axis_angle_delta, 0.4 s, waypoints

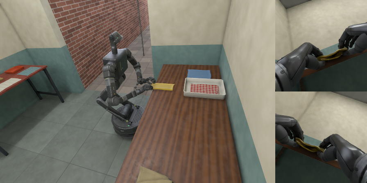R 412 -48 10, 86 40 -32, 35 0 94, 6, tips 16 39 122, 21 59 124, 4 61 124, -13 57 122, -28 59 109. L 412 47 11, 87 -39 -31, -34 0 -94, 6, tips 15 -36 124, 21 -57 125, 4 -56 126, -13 -55 122, -27 -57 110. Base. Camera 829 -1388 986, -33 74 -58, 94 31 -13

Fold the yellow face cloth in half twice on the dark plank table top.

right position: -0.2 -0.1 -0.2; rotation: -0.35 -0.53 0.77 0.5; gripper: 0.0; thumb: 0.1 0.9 -0.3; index: 0.0 -0.6 -0.2; middle: 0.0 -0.1 0.0; ring: 0.0 0.0 0.0; little: 0.0 0.0 0.0
left position: 0.0 -0.1 -0.2; gripper: 0.0; thumb: 0.1 -1.4 -0.5; index: 0.0 0.8 -0.3; middle: 0.0 0.5 -0.2; ring: 0.0 0.5 0.0; little: 0.0 0.5 0.0
base: 0.1 0.0 0.0
